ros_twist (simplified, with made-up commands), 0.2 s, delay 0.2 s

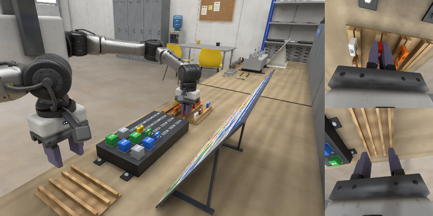R 564 -197 134, 0 0 -100, 0 -100 0, 40. L 587 351 38, 0 0 -100, -100 -1 0, 8. Base. Camera 928 -386 409, -49 77 -41, 84 55 3

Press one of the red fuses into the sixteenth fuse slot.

right_twist: {linear: {x: 0.000, y: 0.000, z: 0.000}, angular: {x: 0.00, y: 0.00, z: 0.00}}
right_gripper: {position: 0.040}
left_twist: {linear: {x: -0.003, y: -0.013, z: 0.086}, angular: {x: 0.00, y: 0.00, z: 0.00}}
left_gripper: {position: 0.000}
cmd_vel: {linear: {x: 0.000, y: 0.000}, angular: {z: 0.00}}
